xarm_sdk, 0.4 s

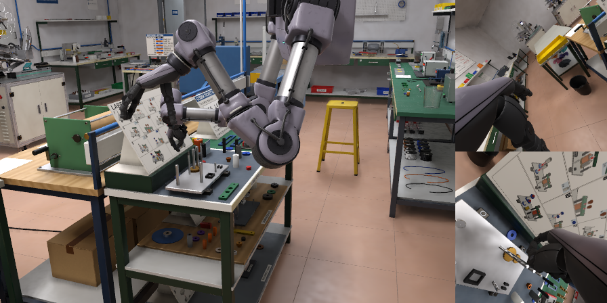R 399 -341 957, -64 -27 -72, 71 -56 -43, 0, tips 34 80 95, 27 111 121, 5 40 65, -11 36 63, -27 36 56. L 438 231 1196, 13 16 -98, -99 11 -12, 96, tips 15 12 123, 26 -105 124, 5 -106 125, -16 -106 122, -40 -102 103. Base. Camera 248 1257 1424, 0 -95 -30, -100 1 -2
right.set_servo_cartesian([399.2, -341.3, 956.9, -149.2, 33.4, 69.8])
right.set_gripper_position(0)
right.move_thumb(34.3, 79.6, 94.8)
right.move_index(26.5, 110.9, 121.1)
right.move_middle(5.0, 39.8, 65.4)
right.move_ring(-11.0, 36.3, 62.5)
right.move_little(-26.7, 35.8, 56.4)
left.set_servo_cartesian([438.1, 230.5, 1195.6, -173.2, 10.0, -95.0])
left.set_gripper_position(850)
left.move_thumb(15.0, 12.0, 123.1)
left.move_index(25.9, -105.4, 124.4)
left.move_middle(5.0, -106.2, 125.3)
left.move_ring(-16.1, -106.3, 121.7)
left.move_little(-39.7, -102.0, 103.2)
base.move(0.0, 0.0, 0.0)

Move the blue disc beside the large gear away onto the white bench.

right.set_servo_cartesian([398.5, -341.7, 939.5, -149.2, 33.4, 69.8])
right.move_thumb(32.8, 78.5, 95.1)
right.move_index(26.4, 109.6, 121.6)
right.move_middle(5.0, 40.4, 64.4)
right.move_ring(-11.0, 37.4, 58.4)
right.move_little(-26.6, 36.6, 54.4)
